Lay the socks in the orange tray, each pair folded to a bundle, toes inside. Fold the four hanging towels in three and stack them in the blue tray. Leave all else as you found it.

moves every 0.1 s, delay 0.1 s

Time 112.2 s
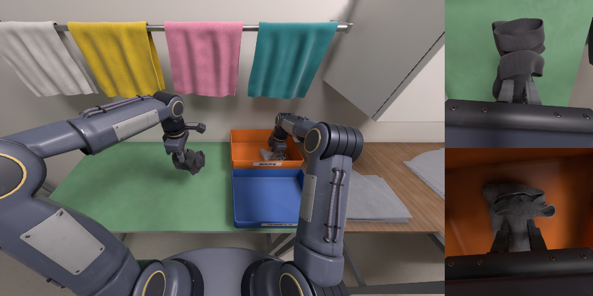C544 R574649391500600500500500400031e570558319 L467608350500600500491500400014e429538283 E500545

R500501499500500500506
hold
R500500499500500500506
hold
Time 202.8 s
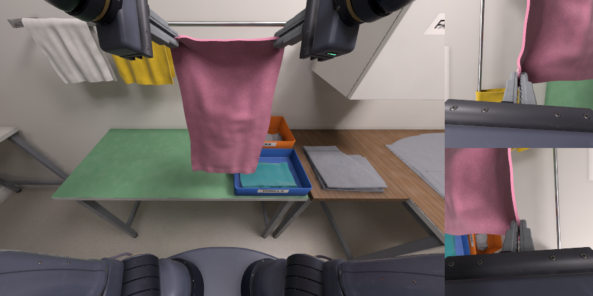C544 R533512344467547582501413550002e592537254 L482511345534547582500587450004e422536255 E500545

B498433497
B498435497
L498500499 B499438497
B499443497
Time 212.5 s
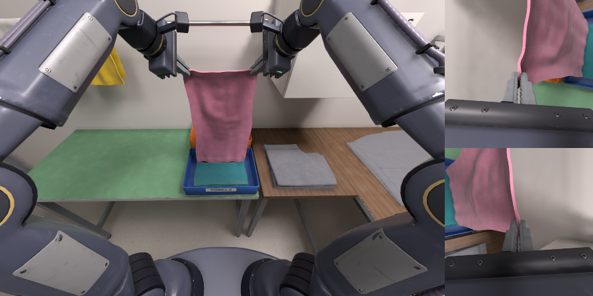C544 R529537379466567566499429571002e571532273 L478537378532567567501571429004e440531271 E500545

R501503498 L500503498
R500503496 L500503496
R500503493 L500502492
R500502488 L500502487
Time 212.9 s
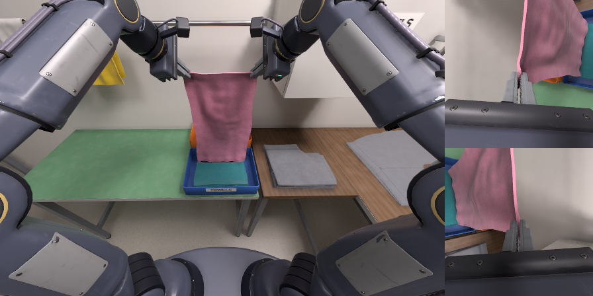C544 R529539379466567566499429571002e572532272 L478539378532567567501571429004e439531270 E500545

R500501484 L501501484
R500502482 L501502483
R500503483 L500503483
R500504484499500499500 L500504484
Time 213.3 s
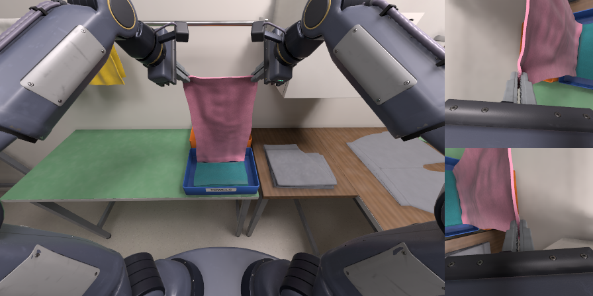C544 R529540373466566566499429570002e576532267 L478540373532567567501571429004e435532265 E500545

R500505485 L500505485499500500500
R500507486499500500500 L500507486
R500509485 L500508485
R500509485499500500500 L500510485499500500500
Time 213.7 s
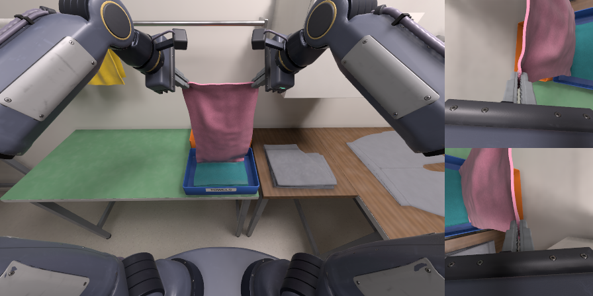C544 R529543367466567566499430571002e580532263 L478543367532567567501570429004e431533261 E500545

R500510485498500500500 L500511485498500500500
R500512486 L501512486
R500514485498500500500 L501514485498500501500
R500515485498500500500 L500515484498500501500
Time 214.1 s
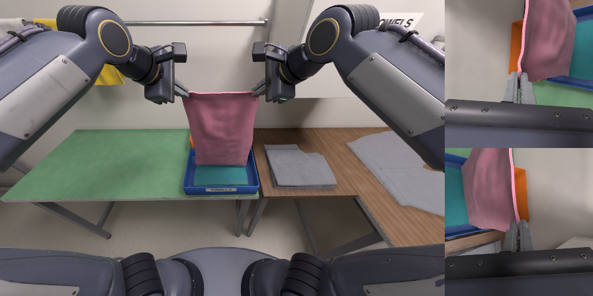C544 R529547362466568565499431572002e584533259 L479547361532568566501569428004e427534257 E500545

R501516485498500500500 L500516484498500500500
R500517485498500500500 L500517485498500500500
R500517485498500500500 L500518486498500500500
R500517487498500500500 L500517487497500500500
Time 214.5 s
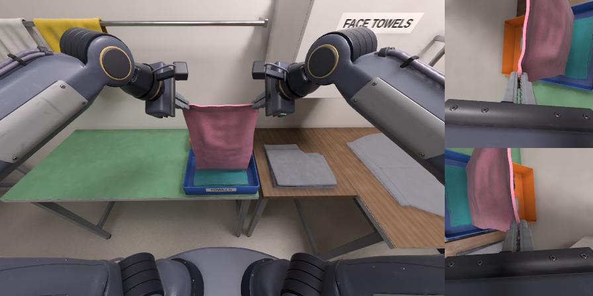C544 R529554356466570563499433574002e588535255 L479554355532570564501568426004e422536253 E500545

R501517487497500500500 L500516487496500500500
R500516487496500500500 L500516488496500500500
R500516488496500500500 L500516488496500500500
R500516488496500500500 L500516488497500500500
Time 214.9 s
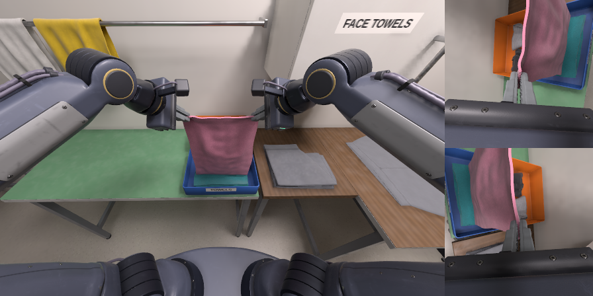C544 R529561351466572561499435576002e591537252 L479562350531572561501564424004e419537250 E500545

R500515489497500499500 L500515489497500500500e492504497
R500509493 L500509493
R500504497499500500500
L500500499499500500500
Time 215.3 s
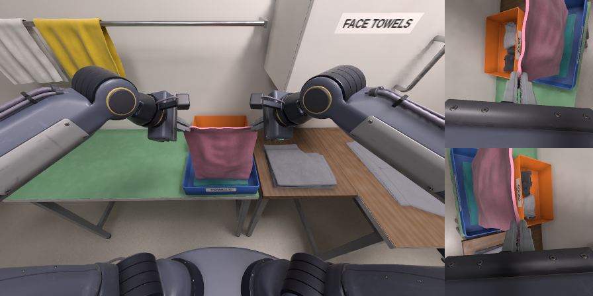C544 R529567347467574558499438579002e593538250 L479567347532574559501562421004e417539249 E500545

hold
hold
hold
hold
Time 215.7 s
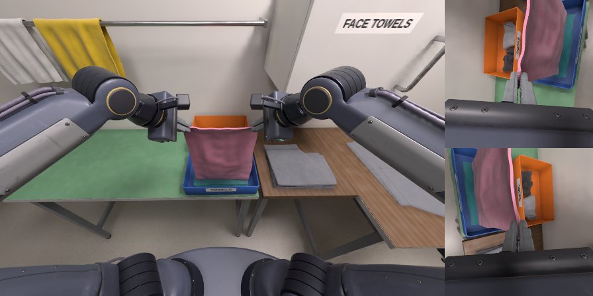C544 R529568347467575558499439579002e593538250 L479568347532575558501561421004e417539249 E500545

hold
hold
L500500499
hold
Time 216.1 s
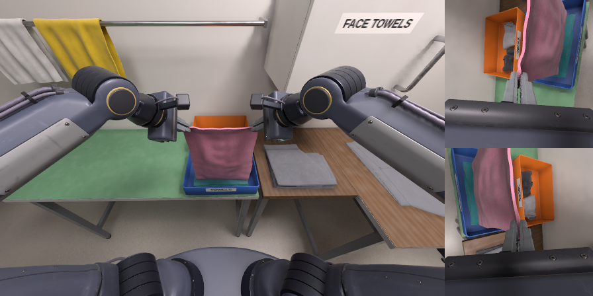C544 R529568347467575558499439579002e593538250 L479567347532575558501561421004e417539249 E500545

hold
R498505498499500500500 L498505498499500500500
R497511498498500500500 L497511498498500500500
R498515500498500500500 L497515500498500500500
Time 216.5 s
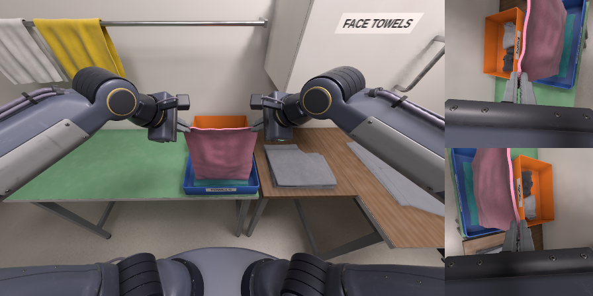C544 R529568347467575557499439579002e593538250 L478568346532575558501561421004e416539249 E500545

R499515503498500500500 L499515503498500500500
R500516507498500500500 L500516507498500500500
R500516511498500500500 L500516511498500500500
R500516514498500500500 L500516514498500500500
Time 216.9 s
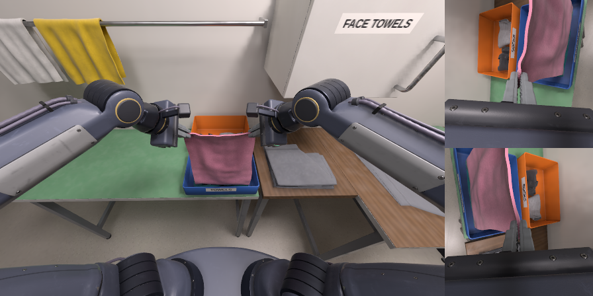C544 R528575349467576555499441581002e592537252 L478575348532576556501559419004e418538249 E500545

R500516516498500500500 L500517516498500500500
R501516516 L499516516498500500500
R500516516499500500500 L499515516498500500500
R500515517498500500500 L500515517
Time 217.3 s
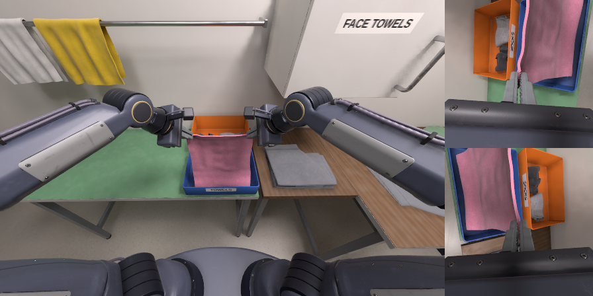C544 R528582355467578553499443582002e587534256 L478582355532578554501557418004e423536253 E500545

R500514518 L500515518499500500500
R500514519499500500500 L500514519498500500500
R500514521499500500500 L500513520
R499514523498500500500e479496521 L500514523
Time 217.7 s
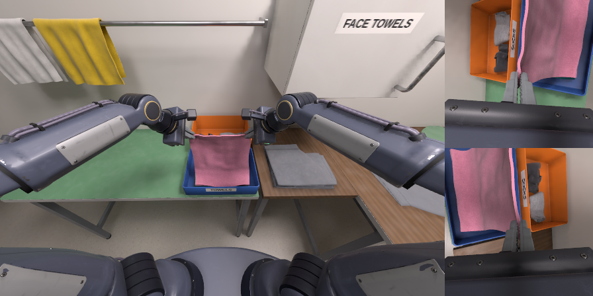C544 R528588363467579551499445584002e581533262 L478588362532579552501555416004e430533260 E500545

R499514524 L499514524499499500500
R499513523499500500500 L499513524498499500500
R501513522499500500500 L500512522
R500512521499500500500 L501512521499500500500
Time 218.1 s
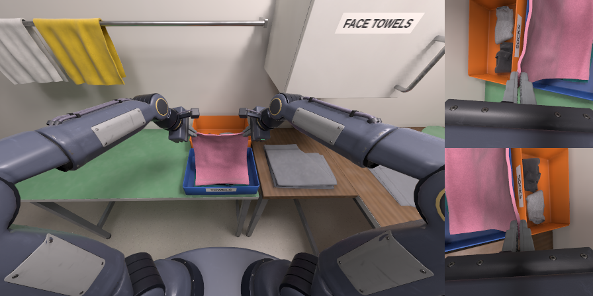C544 R528595373467580550499447585002e573532272 L477595373531580551501553415004e438532269 E500545

R500513520499500500500 L500513520499500500500
R500513517499500500500 L500513517498500500500
R500513514498500500500 L500513514
R499512509 L500512509499500500500
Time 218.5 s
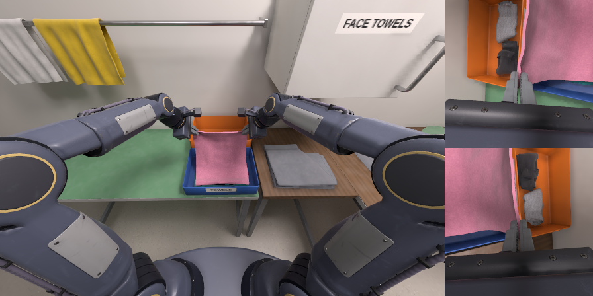C544 R528600382467581548498449586002e568533280 L477600381531581549501551414004e443533278 E500545

R500512505 L500512505499500499500
R500511501499500500500 L500512501e506502507
R500512498 L500512498498500500500e505501505
R500512496498500500500 L500511495e502501503
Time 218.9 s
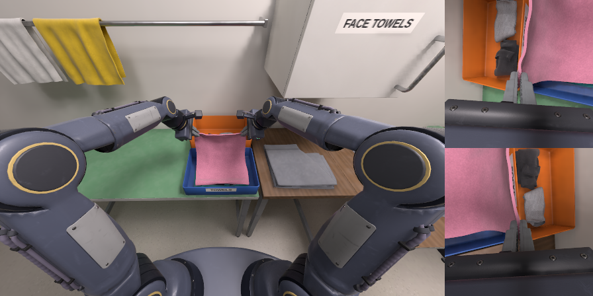C544 R528606385467582547499450587002e567534285 L477606384532582548502550413004e445534283 E500545

R500511494 L500510494
L500507495499500500500
R500501497
hold
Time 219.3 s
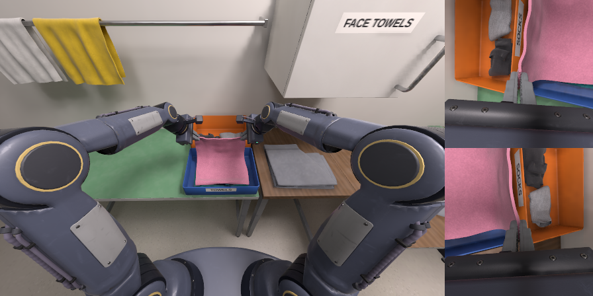C544 R528610383467583545499451587002e566534286 L477610383532582547502549413004e445534283 E500545

hold
hold
hold
hold
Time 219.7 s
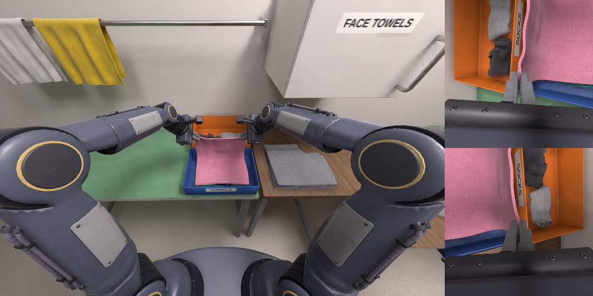C544 R528610383467583545499452587002e566534285 L477610383532583546501548413004e445534283 E500545

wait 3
R500505495499500500500 L500504495499500500500
R500509491498500500500 L500509491498500500500
R500511488497500500500 L500511488497500500500
R500511486496500500500 L500510487497500500500
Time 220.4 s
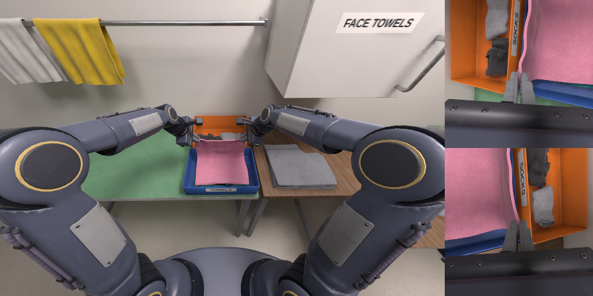C544 R528612382467583544499453588002e567534285 L477612381532583545501547412004e445534283 E500545

R500511485496500500500 L500511485496500500500
R501511484496500500500 L500511483496500500500
R501510483497500500500 L500511482496500500500
R500510482497500500500 L500510482496500500500
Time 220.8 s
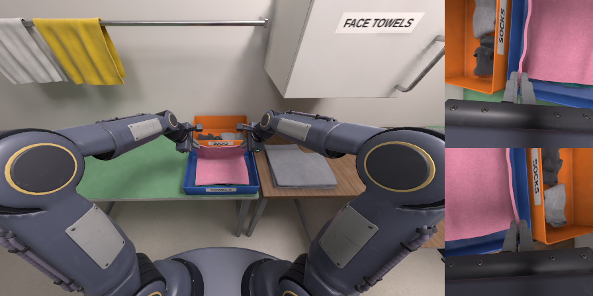C544 R528617376467585540499457590002e568534284 L477617375532585541502543410004e444533282 E500545

R500510481496500500500 L501510482496500500500
R500511482496500500500 L501510482496500500500
R500511483496500500500 L500511483496500500500
R500510483497500500500 L500511483496500500500
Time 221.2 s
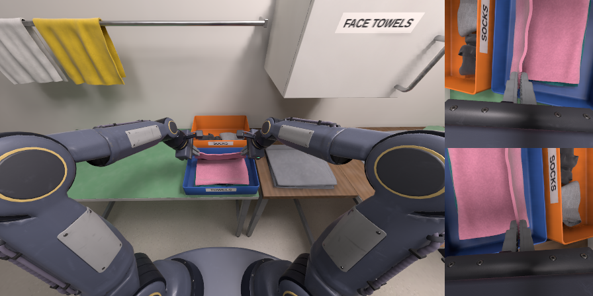C544 R528621369467587536499462592002e569533282 L478621368532587537502538408004e443533280 E500545

R500510484496500500500e498499497 L500510484496500500500
R500511484496500500500e497499498 L501510484496500500500
R500512485496499500500 L500511485496500500500
R500511485496500500500 L500512485496500500500
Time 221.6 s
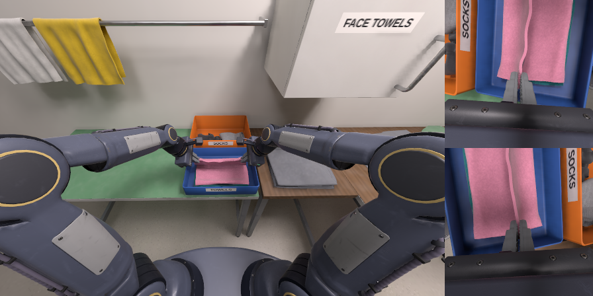C544 R528626363467589531499467594002e569533281 L478626362532589532502533406004e442533278 E500545

R500511485496500500500 L500512485496500500500
R500511485496500500500 L500511485496500500500
R501511487496500500500 L500510486496500500500
R501511487496500500500 L500511487496500500500
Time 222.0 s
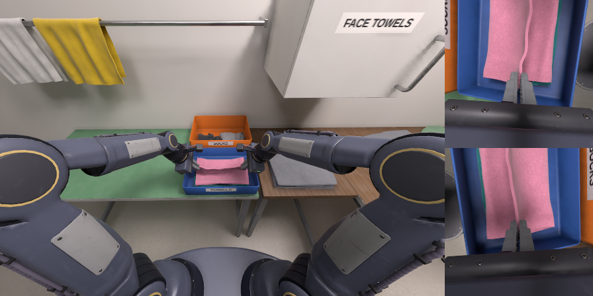C544 R528631357467590527499471596002e569533281 L478631356532591527502528404004e442533278 E500545

R500510488496500500500 L500511488496500500500
R500510489496500500500 L500510489496500500500
R500509490496500499500 L500509491496500500500
R500509492497500500500 L500508492497500500500
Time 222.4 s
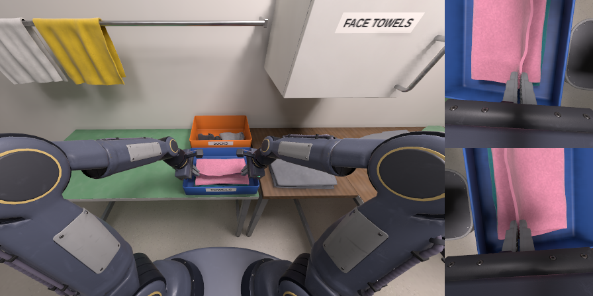C544 R528636352467592521499477597002e569533282 L478636352532592523502523403004e442533279 E500545

R500508493498500500500 L500508493497500500500
R500507493498500500500 L500507493497500500500
R500506494497500500500 L500507494497500500500e505500505
R500506495497500500500 L500506495e505500504
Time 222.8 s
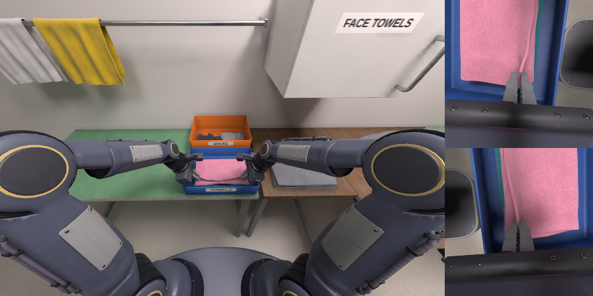C544 R528639349467593518499480598002e568534283 L478639349532593519502519402004e442533281 E500545

R500504497 L501504497
L500501498499500500500
hold
hold
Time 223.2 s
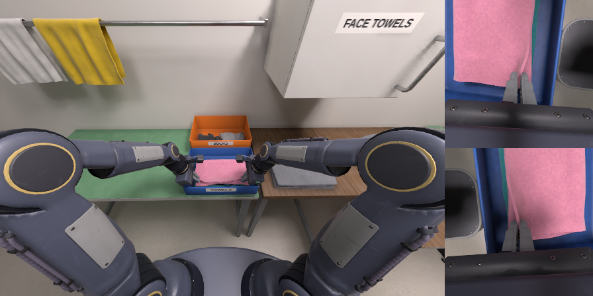C544 R528641348467593516499483599002e568534284 L478641348532593517502517402004e443534282 E500545

R500500498 L500501497
R500501497500500500510 L501501496500500500510
R500501497500500500505 L501501497500500500504
R500500498500500500509 L500500498500500500507
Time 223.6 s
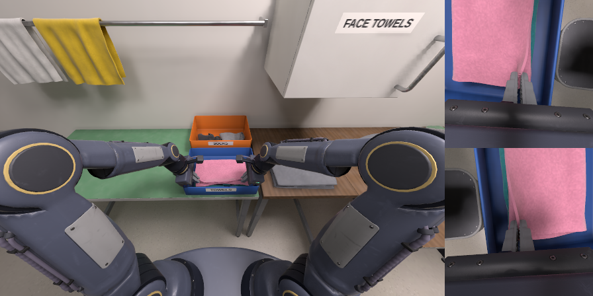C544 R528642348467593516499483598002e568534284 L478642347532593517502517402004e443534282 E500545

hold
R500499499500500500497
R500499499500500500506 L500499500500500500496
R500499499500500500505 L500499500500500500506
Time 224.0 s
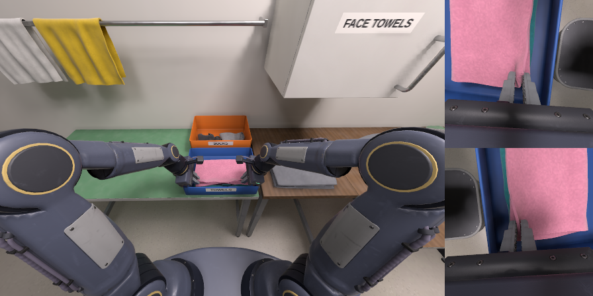C544 R528642347467593516499483598011e568534284 L478642347532593517502517402011e443534282 E500545

hold
hold
hold
hold
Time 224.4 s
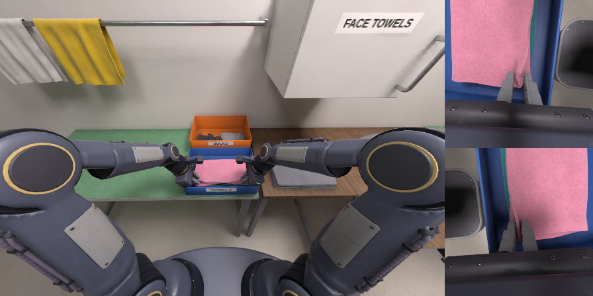C544 R528642347467593516499483599009e568534284 L478642347532593517502517401017e443534282 E500545

hold
hold
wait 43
L500499499
R500495500 L500495499
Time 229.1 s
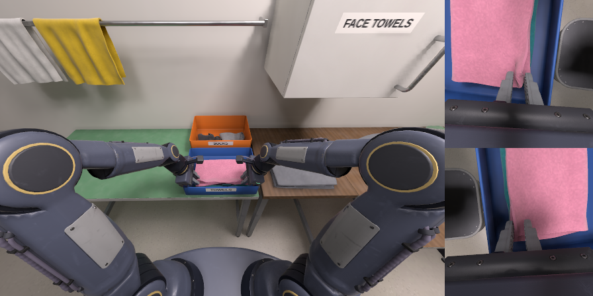C544 R528642347467593516499483599016e568534284 L478642347532593517502517401017e443534282 E500545

R501489500 L500489500
R501483501 L500483501
R500479502501500500504 L500479501501500500503
R499475504502500500500 L500475504502500500500
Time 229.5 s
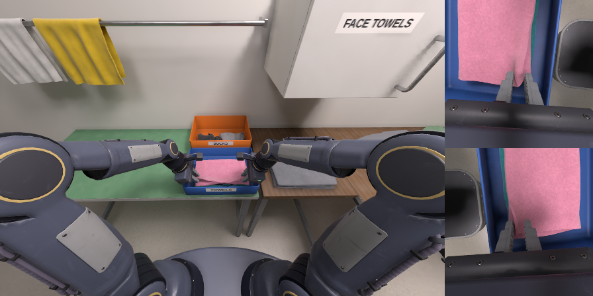C544 R529637348467593516499483598016e569533282 L478637347532593517502517402017e442533279 E500545

R500472507504500500507 L500472507504500500507
R500470510505500500500 L500470510505500500500
R500469512505500500505 L500469512505500501504
R500468516508500499500 L500467517509500502500
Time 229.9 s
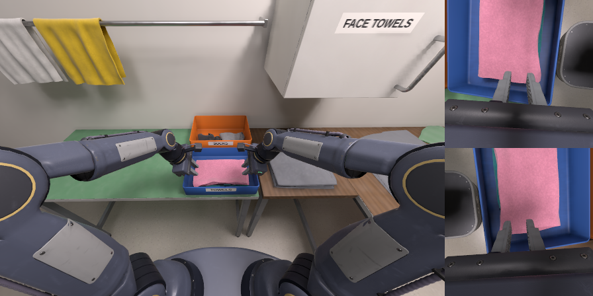C544 R528625352467592521499477597028e572532276 L478625351532592522502523403028e440532274 E500545

R500468520512501497504 L500468520512499503504
R500467524515502496500 L500467523514498503500
R500467527515502496503 L500467527515498504504
R500468530515502497500 L500468530515499504500
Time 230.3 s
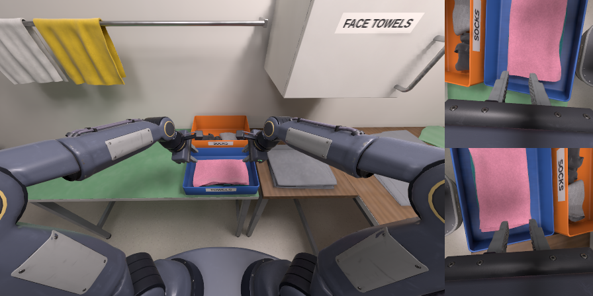C544 R528612361471588537499461592035e573532272 L478612360528588538502539408036e438532269 E500545

R499469530514501497500 L500469530514499504500
R499480519509501498500 L500480519509499502500
R500491507 L500491507
hold
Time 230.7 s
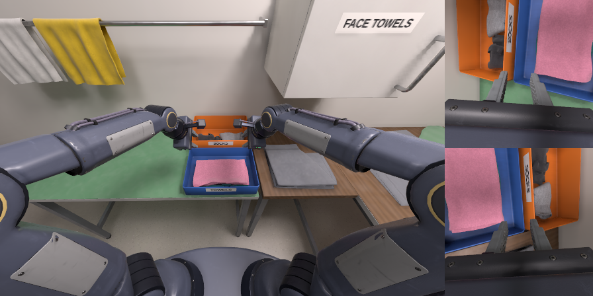C544 R528602371475582551499447585035e572531271 L478602370524582551501553415036e439531269 E500545

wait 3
R500500499
hold
hold
R500500499 B500502500
B500507500
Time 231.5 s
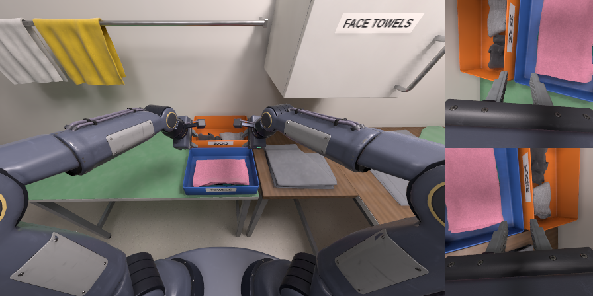C544 R528602371475582551499447585035e572531271 L477602370524582552501553415036e438531269 E500545

B500515500
B500523500
B500531500
B500539500
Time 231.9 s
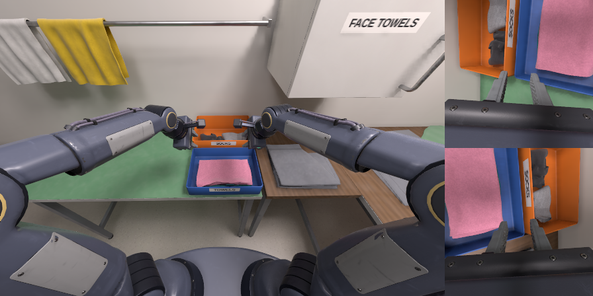C544 R528602371475582551499447585035e572531271 L477602370524582552501553415036e438531269 E500545

B500546501
B500553501
B500558501
B500562500
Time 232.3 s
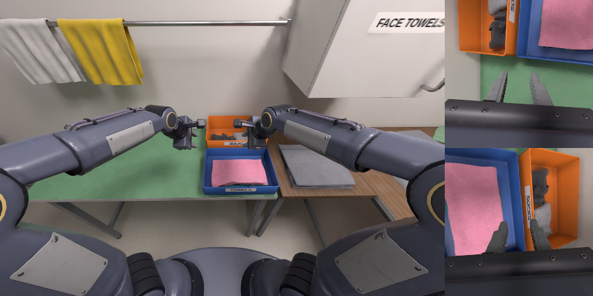C544 R528602371475582551499447585035e572531271 L477602370524582552501553415036e438531269 E500545

B500566500
B499571501
B499572501
B500574501
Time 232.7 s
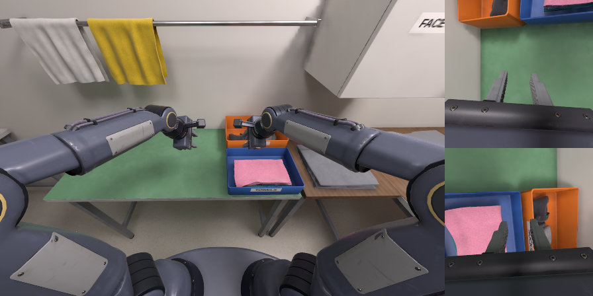C544 R528602371475582551499447585035e572531271 L477602370524582552501553415036e438531268 E500545

B500576500
B500574501
B500574501
B500571501
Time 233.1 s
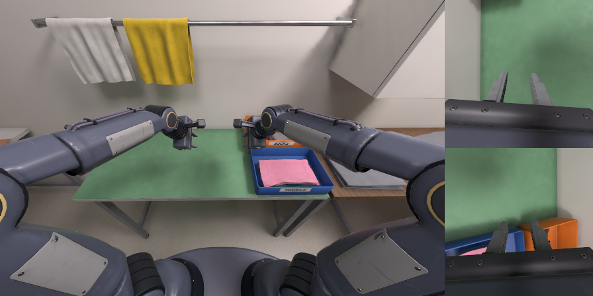C544 R528602371475582551499447585035e572531271 L477602370524582552501553415036e438531269 E500545

B500567500
B500563500
B500558501
B500554501
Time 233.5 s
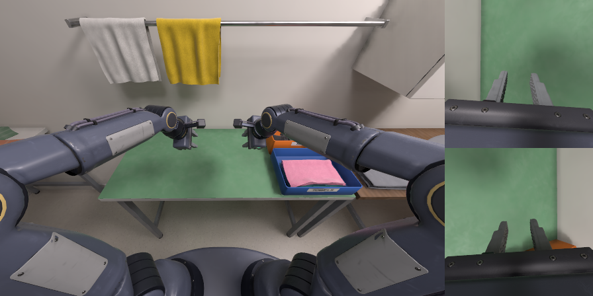C544 R528602371475582551499447585035e573531271 L478602370524582552501553415036e439531269 E500545

B500546500
B500541500
B500532500
B500525500
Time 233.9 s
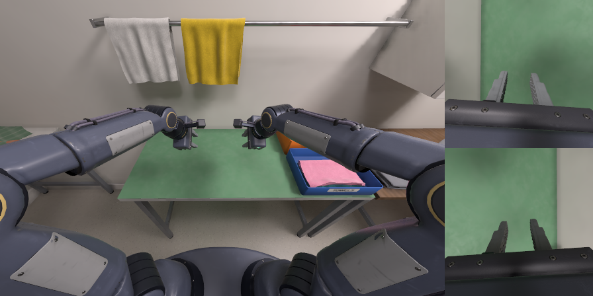C544 R528602371475582551499447585035e573531271 L478602370524582552501553415036e439531269 E500545

B500516500
B500508501
hold
hold
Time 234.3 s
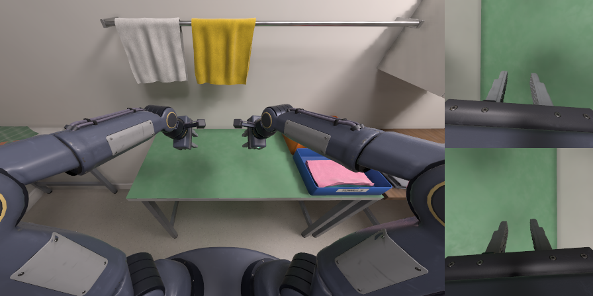C544 R529602371475582551499447585035e573531271 L478602370524582552501553415036e439531269 E500545

hold
hold
R500495507507499501500 L502495507507501499500
R501490516514498502500 L504490516514503498500
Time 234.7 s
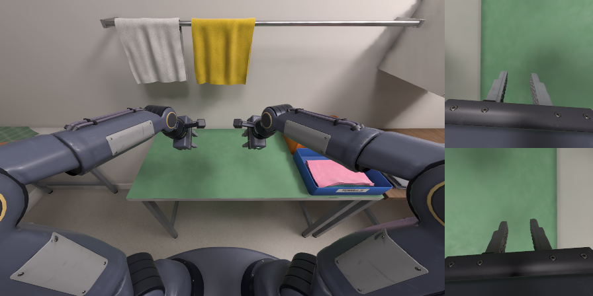C544 R528602371475582551499447585035e572531271 L477602370524582552501553415036e438531269 E500545

R501487520518497502500 L504488520518503498500
R501487519518497502500 L504488520518503498500
R501487519518497502500 L505488520518503498500
R500488519517497503503 L505488520517503498500
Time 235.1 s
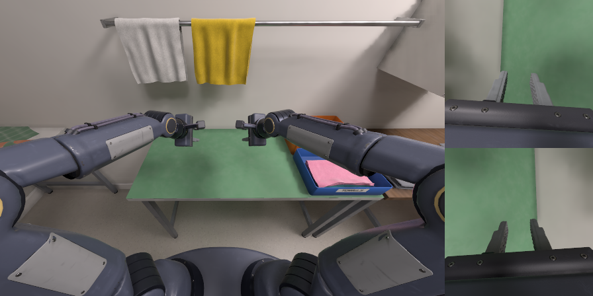C544 R528598378470569567498430571035e574532271 L479598378528568567500570429036e438532269 E500545

R500488519517497503500 L504487519517503498500
R500488518518498502500 L504488518518503498500
R500487517518498502500 L503488518518503498500
R499487517518497502500 L502488517517503498500
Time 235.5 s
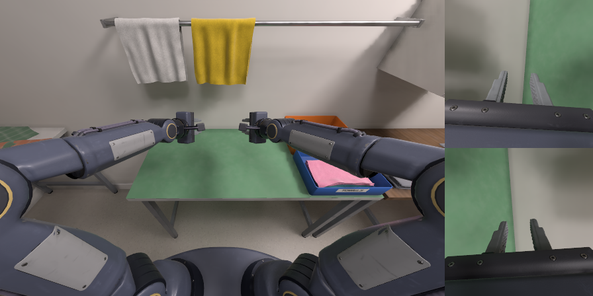C544 R529593387465549580498414552035e576533273 L481593386533549581499586448036e436532272 E500545

R501487518518497502500 L502487518518503498500
R500487517518497502500 L502487517518503498500e482512521
R499487516518499502500 L502487517518502498500
R499488516517500501500 L500487516517500499500
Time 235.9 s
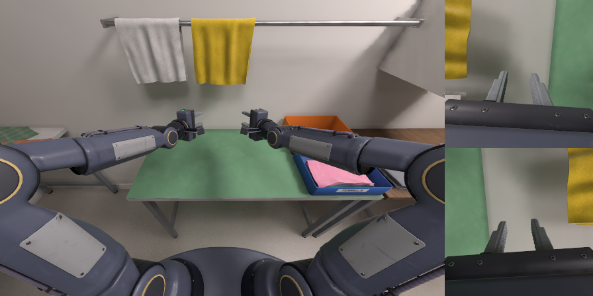C544 R529588394461527588499404528038e582536280 L482588394537527589499596471036e429536279 E500545

R500487516517501501500 L502487516517499499500
R502488516517502501500 L500488516517499499500
R500488515517501500500e499510525 L500488516518499500500
R499488515518501500500 L500488515518499500500
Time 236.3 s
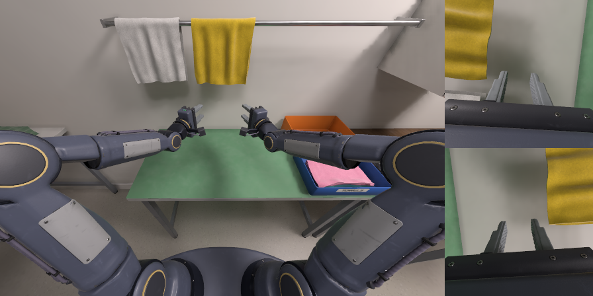C544 R529583401462504592501400504038e580538288 L482583401537504593501600495036e429539288 E500545

R501488516518501501500 L501488515518499500500
R500488515517501501500 L500489515517499499500
R500488514517502500500 L499488515517498499500
R500489514517502500500 L500488514517498500500
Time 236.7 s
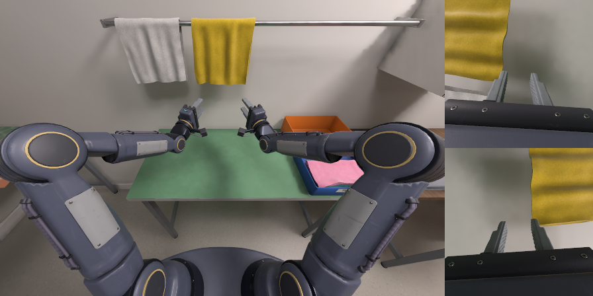C544 R528579408463481591501402480038e580544299 L482579408536481591501598520036e430545298 E500545

R500489514518501501500 L500488513518499500500
R501489514518501501500 L500489513518499500500
R500489513517501500500 L499490513517499499500
R500488512517502500500 L500489513517499499500
